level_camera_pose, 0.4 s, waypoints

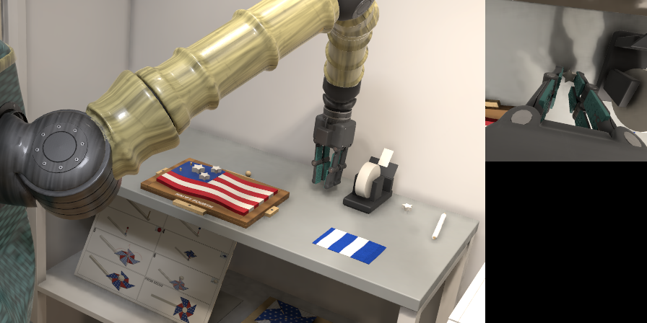R 270 742 1638, 0 100 0, 74 0 -68, 22. Camera 782, 4 40 91, 100 -10 0
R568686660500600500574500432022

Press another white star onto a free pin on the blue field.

R545671659500600500571500430000
